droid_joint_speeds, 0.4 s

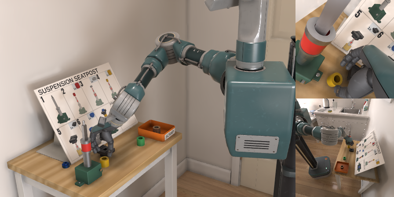R joints 98 45 -119 117 46 -76 108, 527 -153 819, 0 -1 -100, 91 -41 1, 44, tips 15 17 124, 24 76 126, 6 76 125, -10 41 66, -22 39 60. Torso joints 612. Base. Camera 137 979 1469, 18 -92 -36, -98 -18 -3

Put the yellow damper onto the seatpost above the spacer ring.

[-0.06, -0.01, -0.01, -0.02, -0.06, 0.02, 0.03, 0.54, 0.000, 0.000, 0.000, 0.000, 0.000, 0.000, 0.000, 0.000, 0.000, 0.000, 0.000, 0.000, 0.000, 0.000, 0.000, 0.000, 0.000, 0.000, 0.000]
